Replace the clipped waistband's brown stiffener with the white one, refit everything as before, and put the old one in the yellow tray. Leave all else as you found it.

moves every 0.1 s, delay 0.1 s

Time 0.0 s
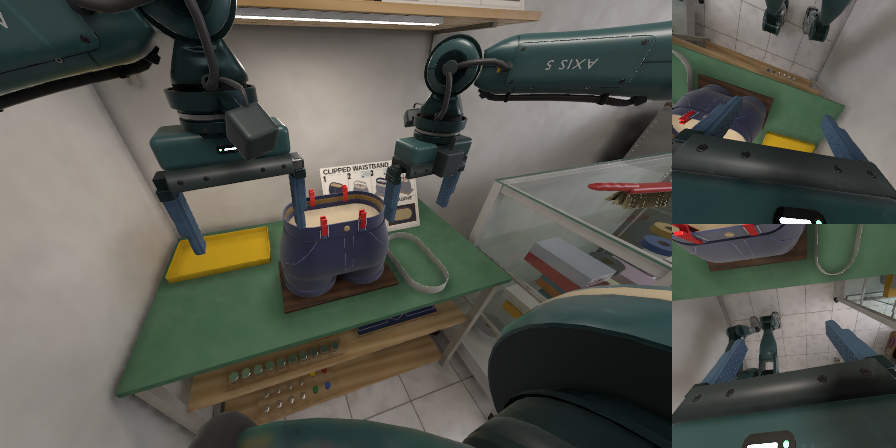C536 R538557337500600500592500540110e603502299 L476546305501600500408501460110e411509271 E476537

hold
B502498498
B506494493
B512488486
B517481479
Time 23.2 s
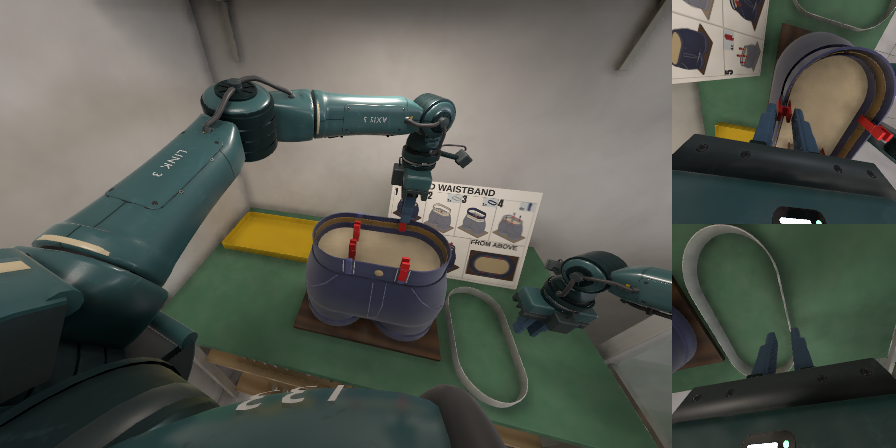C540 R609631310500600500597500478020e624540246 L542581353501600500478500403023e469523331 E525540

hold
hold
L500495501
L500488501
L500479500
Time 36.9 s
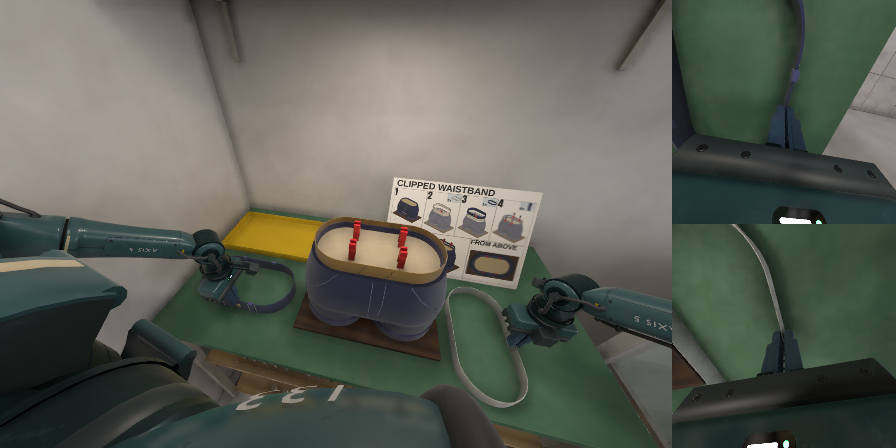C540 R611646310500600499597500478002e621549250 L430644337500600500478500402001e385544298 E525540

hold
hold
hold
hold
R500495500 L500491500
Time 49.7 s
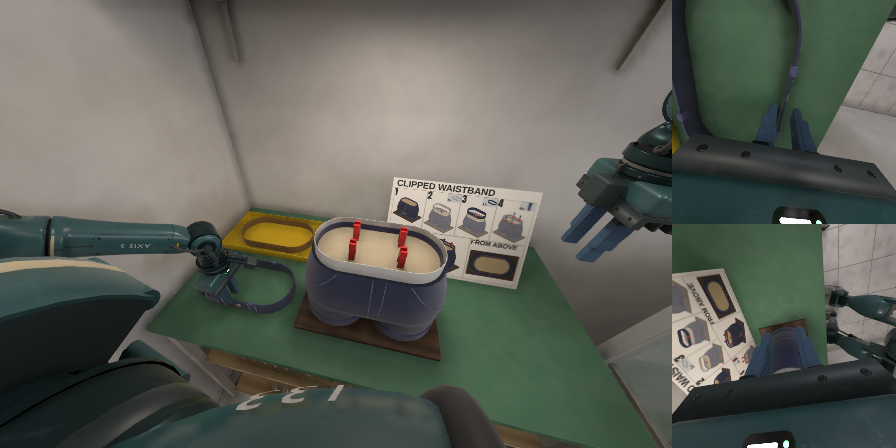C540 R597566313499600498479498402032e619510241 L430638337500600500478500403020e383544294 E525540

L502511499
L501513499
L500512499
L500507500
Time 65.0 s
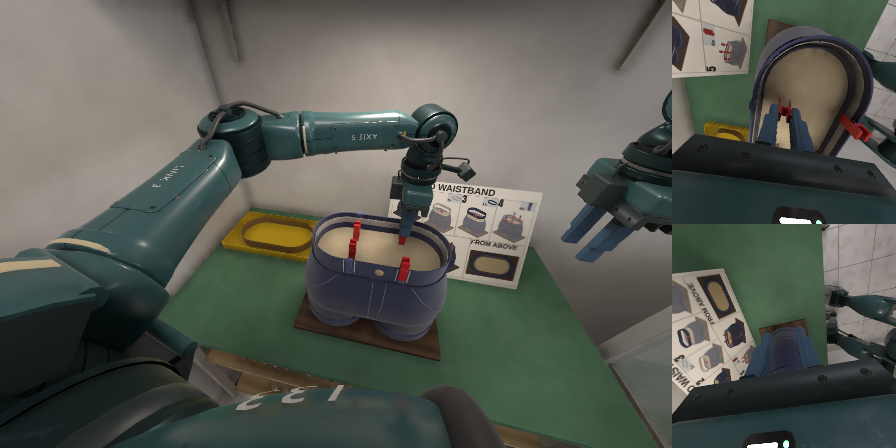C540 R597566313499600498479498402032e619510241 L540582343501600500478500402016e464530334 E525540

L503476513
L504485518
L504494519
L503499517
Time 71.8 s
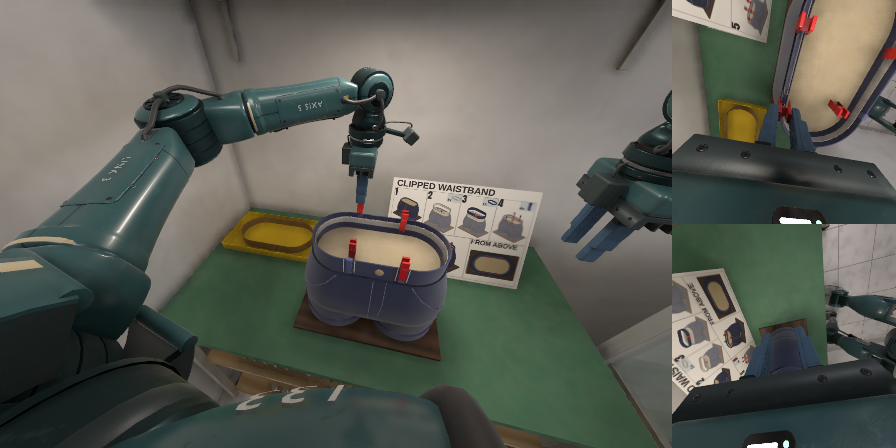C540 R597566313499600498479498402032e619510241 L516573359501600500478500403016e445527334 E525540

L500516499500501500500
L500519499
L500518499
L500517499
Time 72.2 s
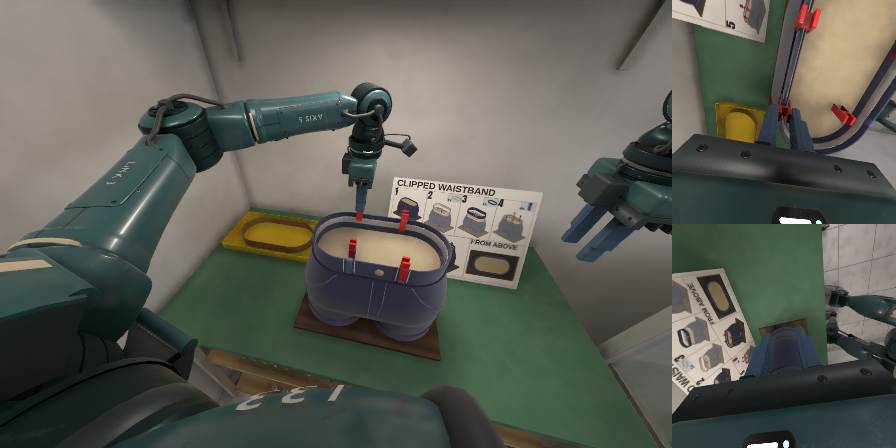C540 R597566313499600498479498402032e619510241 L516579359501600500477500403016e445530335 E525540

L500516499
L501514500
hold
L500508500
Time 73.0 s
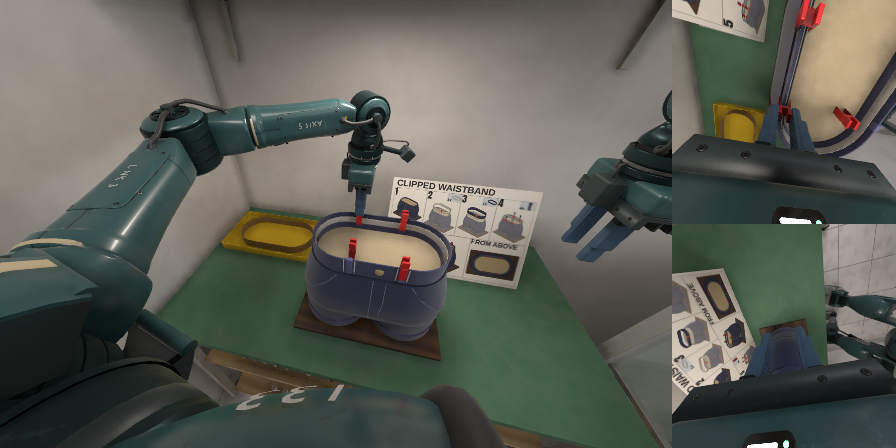C540 R597566313499600498479498402032e619510241 L516581359501600500477500403016e445531335 E525540

hold
L501500500500500500516
hold
hold
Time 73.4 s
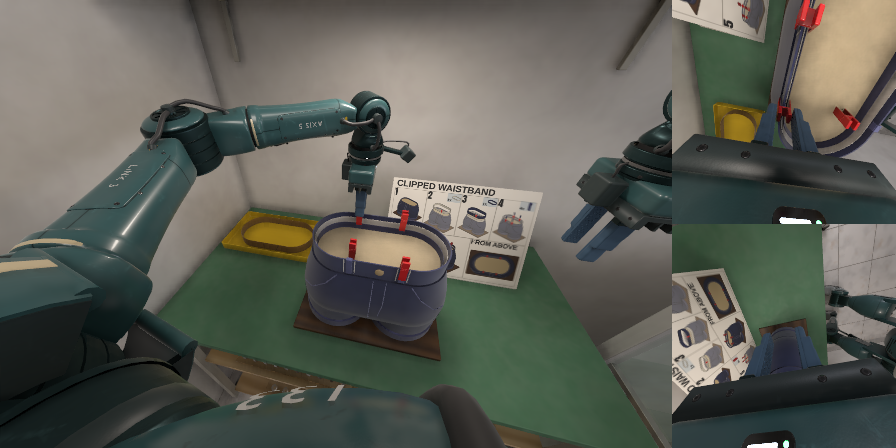C540 R597566313499600498479498402032e619510241 L517581359501600500477500403026e445531335 E525540

hold
L499498500
L500492500
L500486499
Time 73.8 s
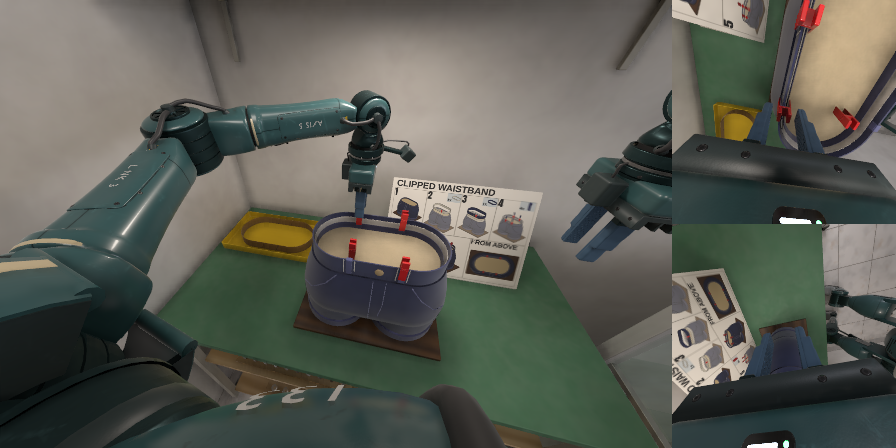C540 R597566313499600498479498402032e619510241 L516581359501600500477500403032e445531335 E525540

L498486494
L497490487
L494496476
L492503466
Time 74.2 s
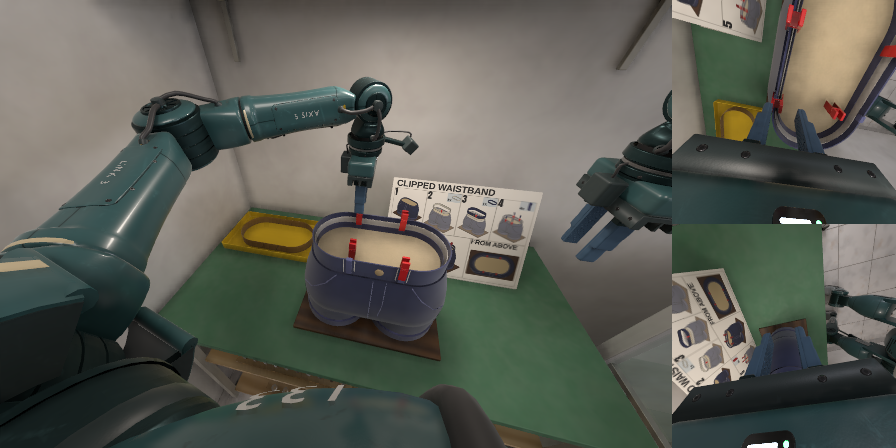C540 R597566313499600498479498402032e619510241 L516576356501600500477500403032e443529334 E525540

L491507459
L491507459
L493505467e490498498
L495504478
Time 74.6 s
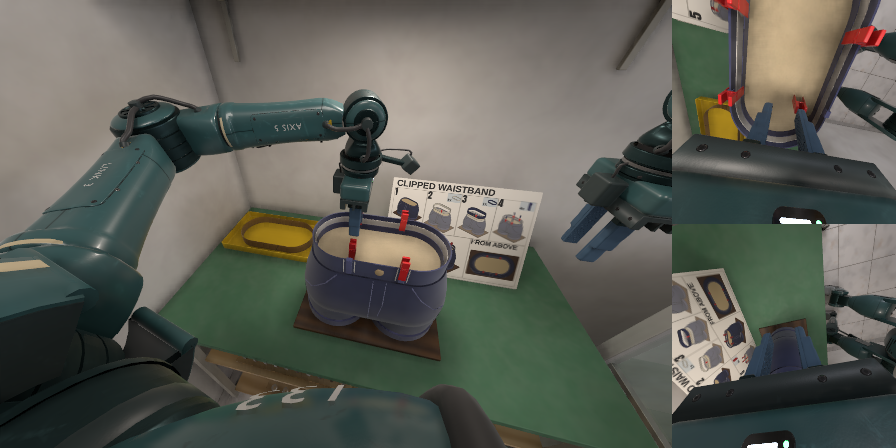C540 R597566313499600498479498402032e619510241 L512578338501600501477501403032e437529334 E525540

L498502489
hold
L500500500
hold
L500501500
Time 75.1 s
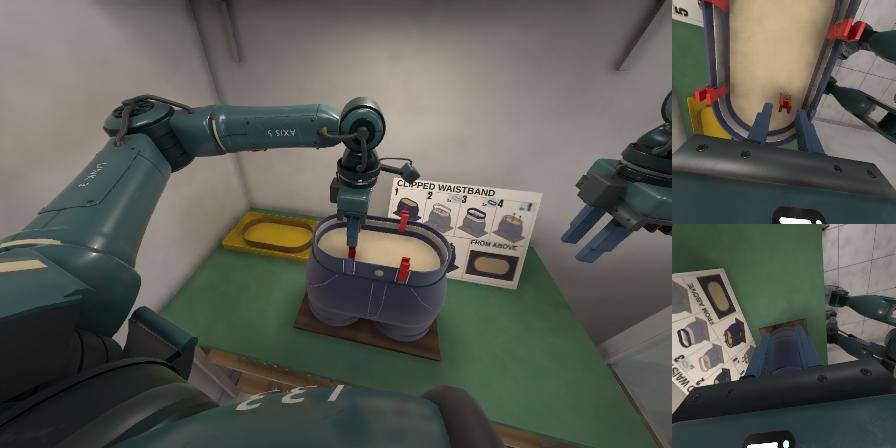C540 R597566313499600498479498402032e619510241 L511579334501600500477500403032e435529333 E525540

L500506499
L500511499500500501500
L499514499
L500513500
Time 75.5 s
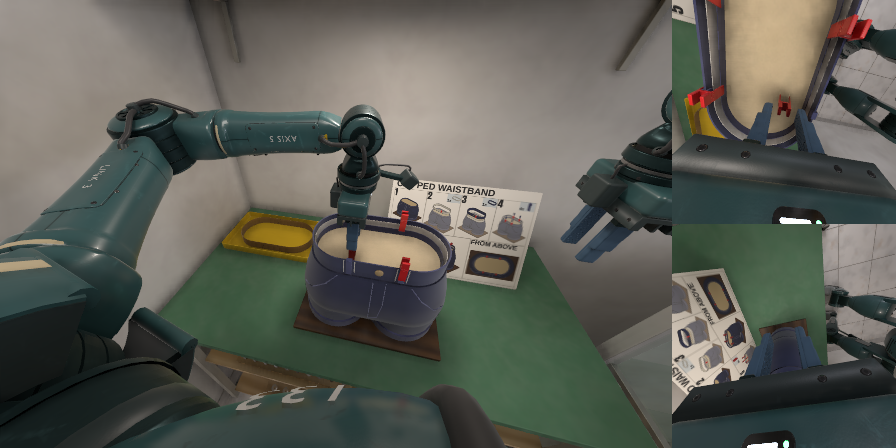C540 R597566313499600498479498402032e619510241 L511582333500600500477500403032e435530333 E525540

L500508500
L500503500
hold
L500500500500500500468
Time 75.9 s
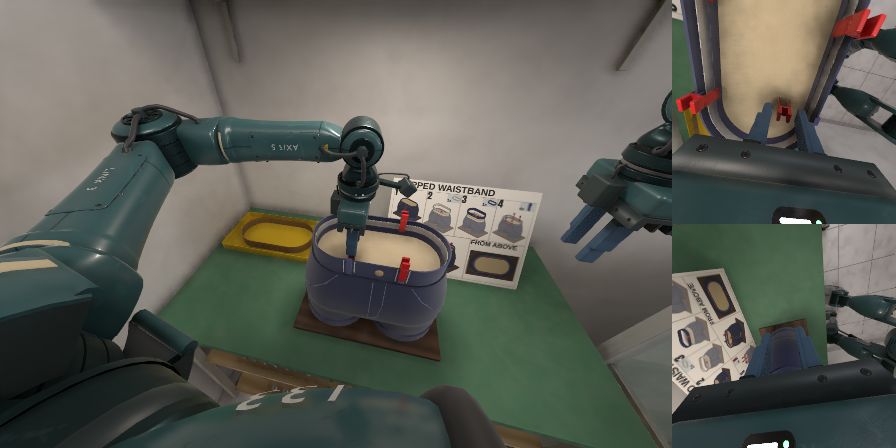C540 R597566313499600498479498402032e619510241 L511585333500600500477500403032e435532334 E525540

hold
L500500500
hold
hold
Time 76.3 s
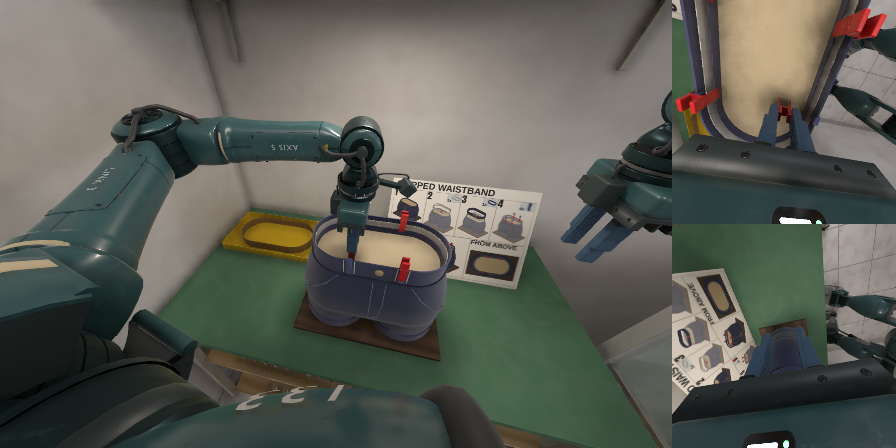C540 R597566313499600498479498402032e619510241 L511585333500600500477500403016e435532334 E525540

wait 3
L500493499
L500485498
L499475495
L498471492
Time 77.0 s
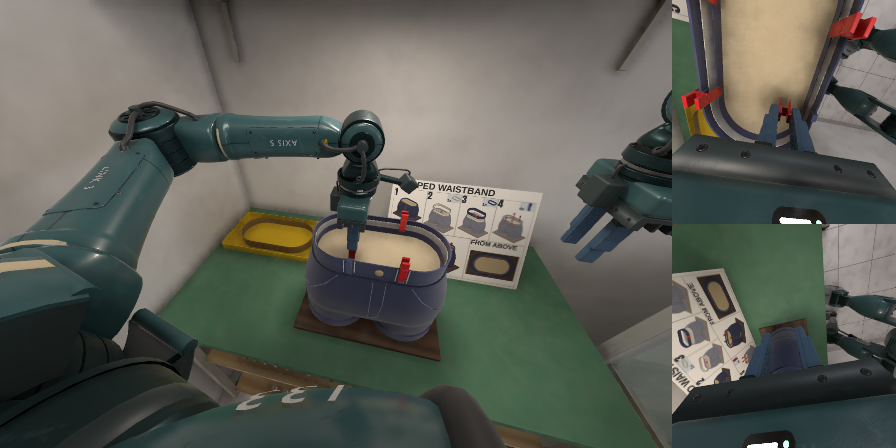C540 R597566313499600498479498402032e619510241 L511582333500600500477500403016e435531333 E525540

L497476487
L495486482
L495494481500499500500
L496500483
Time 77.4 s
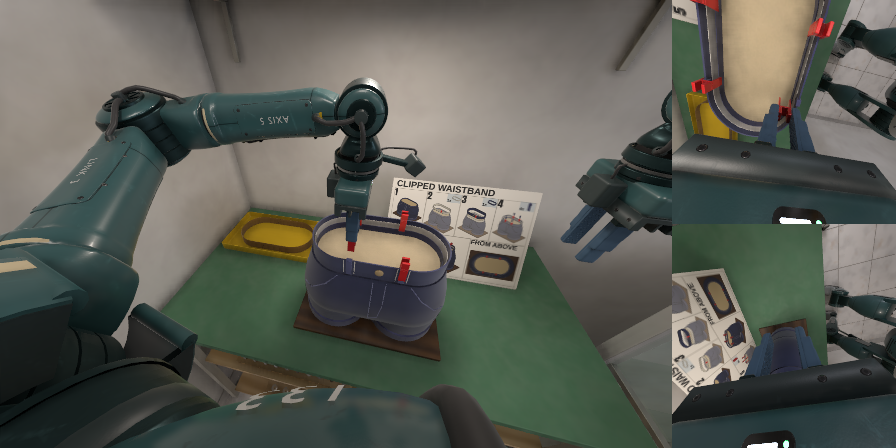C540 R597566313499600498479498402032e619510241 L509572327500600500477500403016e434526333 E525540

L498502490
L499503497
hold
L500501500
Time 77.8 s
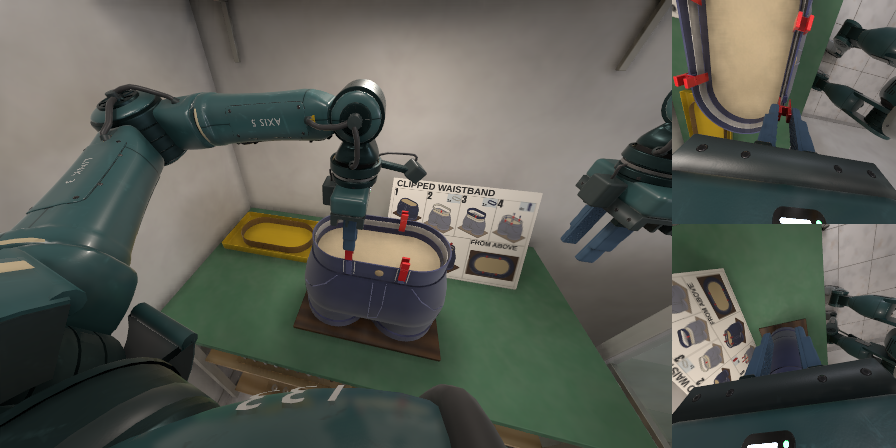C540 R597566313499600498479498402032e619510241 L508573323500600500478500402016e434526332 E525540

hold
hold
L501508500e500500500
L501516500
L500518500
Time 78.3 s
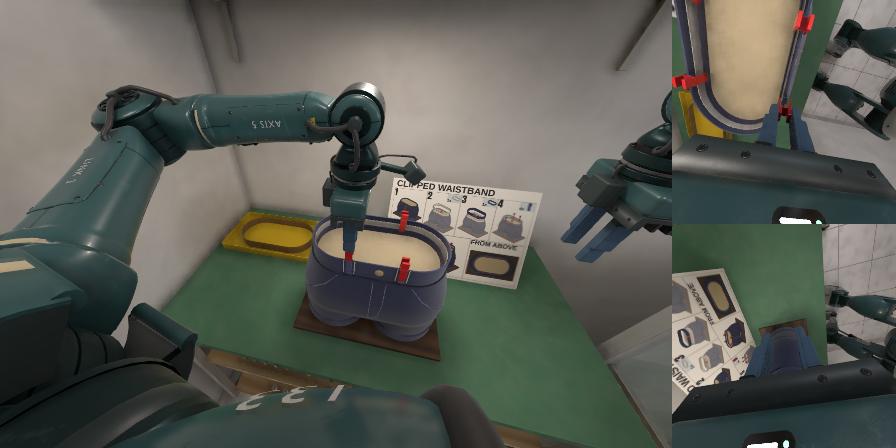C540 R597566313499600498479498402032e619510241 L508574323500600500478500402016e434526332 E525540

L500517500
L500517501
L500516500
L500513500
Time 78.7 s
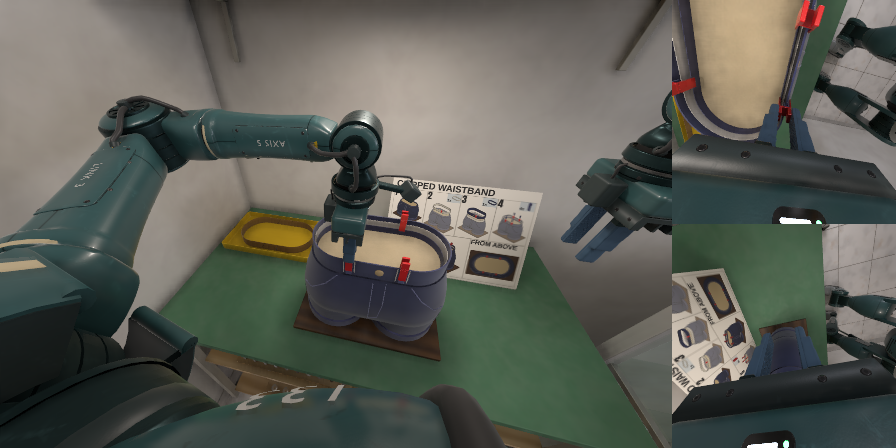C540 R597566313499600498479498402032e619510241 L508581323500600500478500402016e434529333 E525540

L500513499
L500507499
L500501499
L500499499
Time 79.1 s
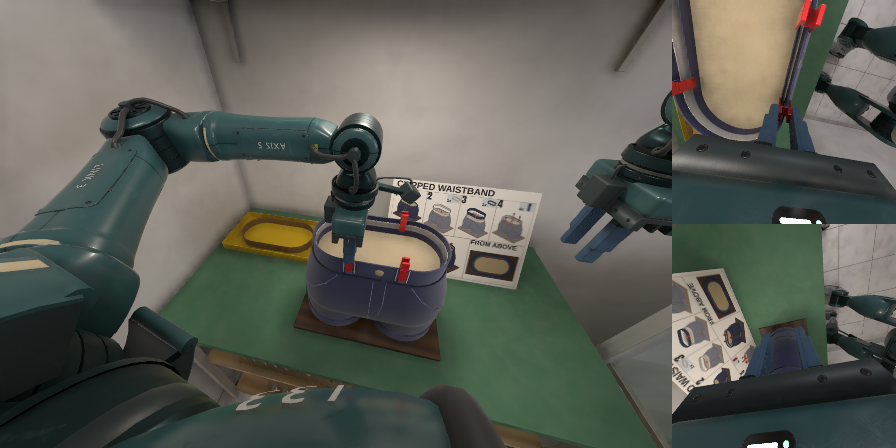C540 R597566313499600499479498402032e619510242 L508582323500600501478501402016e434530333 E525540

hold
hold
hold
L500499499499500500516
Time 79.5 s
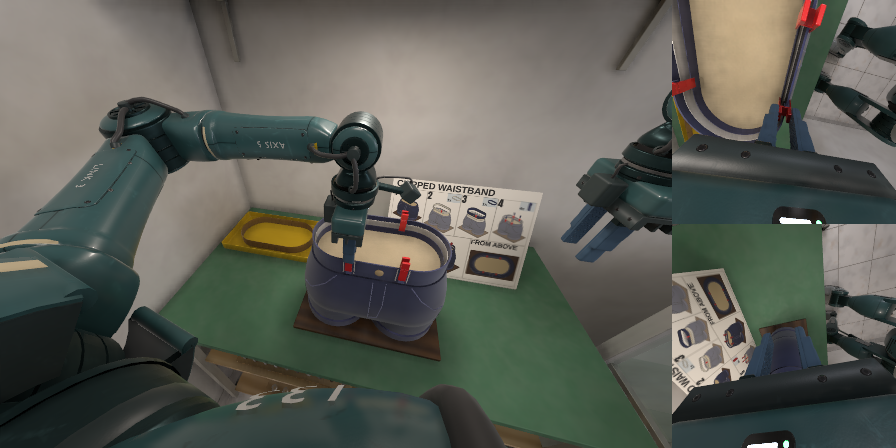C540 R597566313499600498479498402032e619510241 L508581323500600500478500402016e434529333 E525540

hold
hold
hold
L500499501
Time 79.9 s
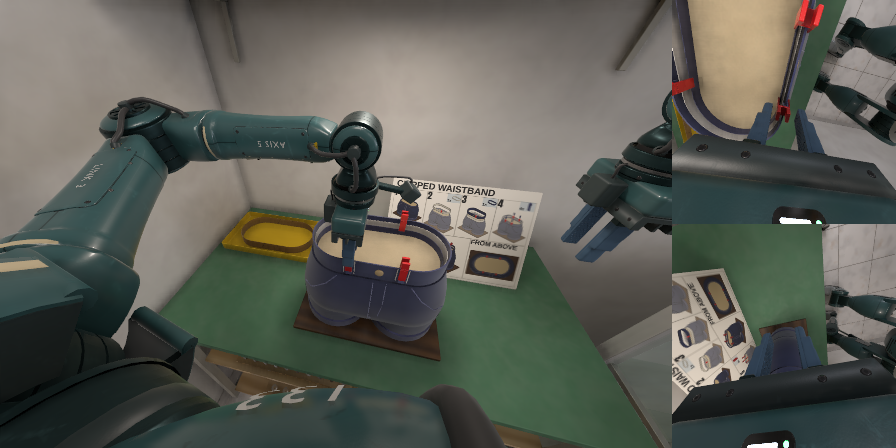C540 R597566313499600498479498402032e619510241 L508581323500600500478500402032e434530333 E525540

L500493501
L499486501
L495478502
L489473505500500500528
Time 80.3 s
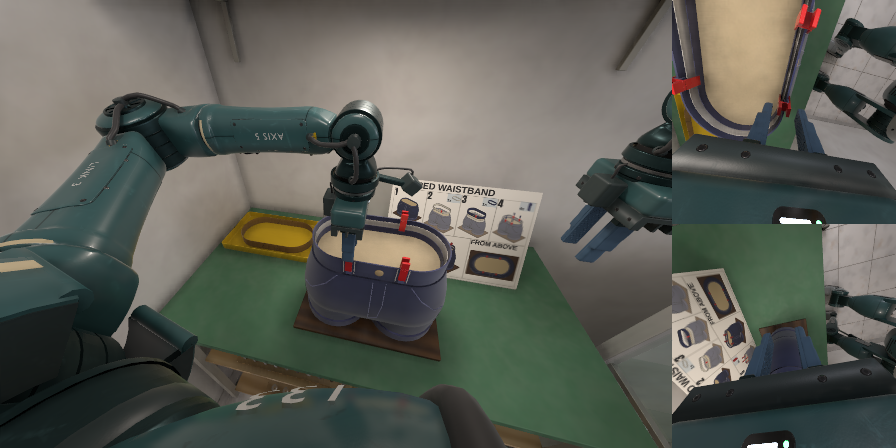C540 R597566313499600498479498402032e619510241 L508577323500600499478500402032e433528333 E525540

L479475509
L469480512
L463483515e466497486
L461484516
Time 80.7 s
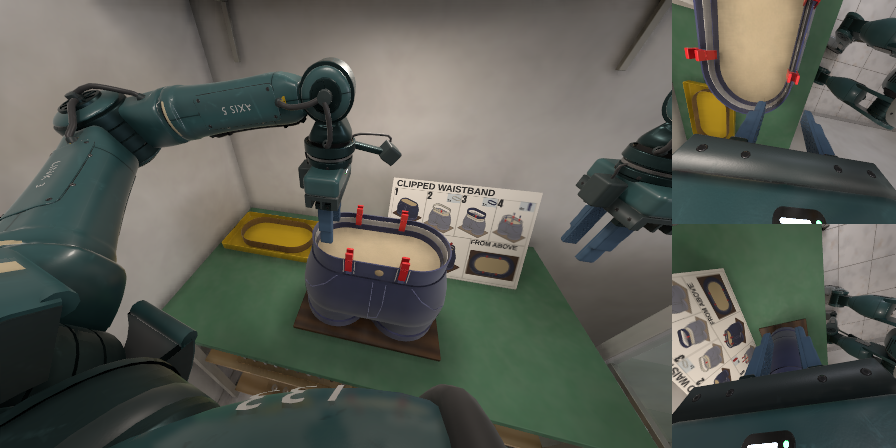C540 R597566313499600498479498402032e619510241 L497567327501600500478500402055e425526330 E525540

L462484516
L465485515
L474489511
L483493507
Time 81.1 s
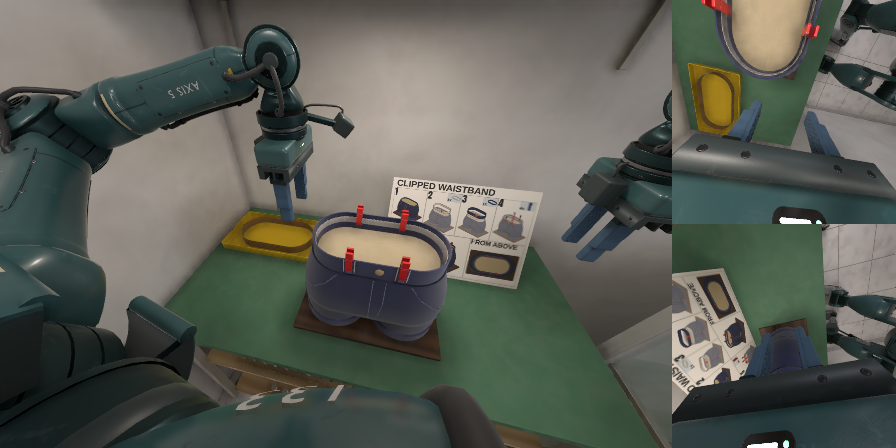C540 R597566313499600498479498402032e619510241 L482560334501600500478500402060e411526323 E525540

L492497504
hold
hold
hold
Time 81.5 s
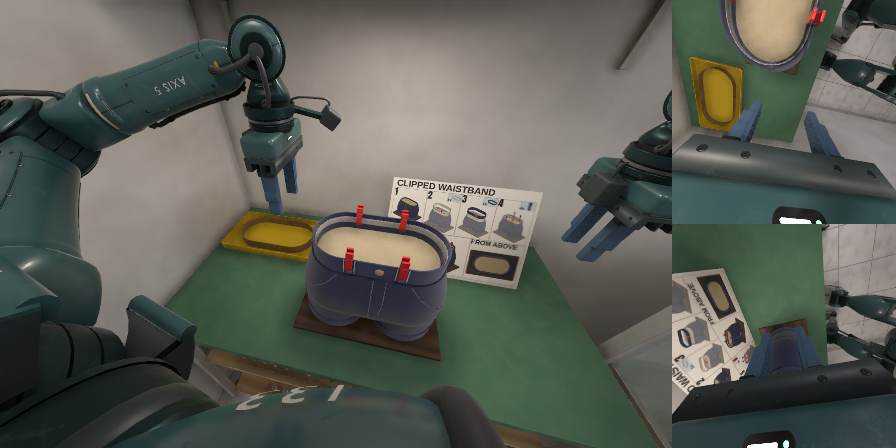C540 R597566313499600498479498402032e619510241 L479558335500600500478500402060e408526321 E525540

hold
hold
hold
hold
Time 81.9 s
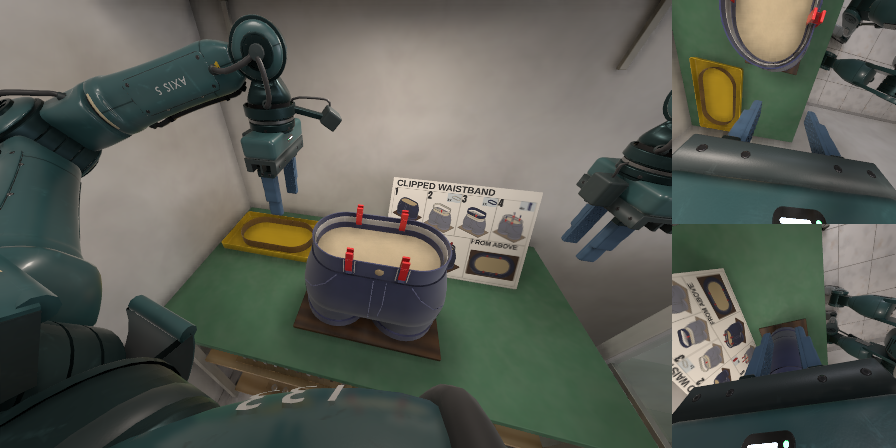C540 R597566313499600498479498402032e619510241 L479558335500600500478500402060e408526321 E525540

hold
hold
hold
hold
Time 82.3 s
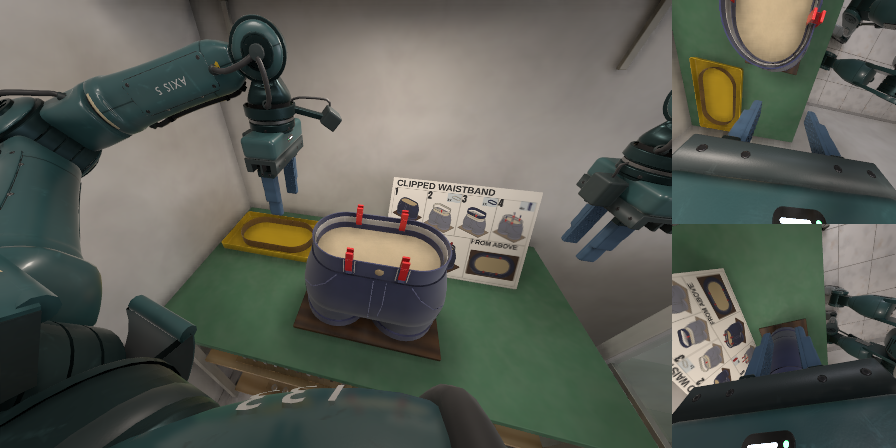C540 R597566313499600498479498402032e619510241 L479558335500600500478500402060e408526321 E525540

done
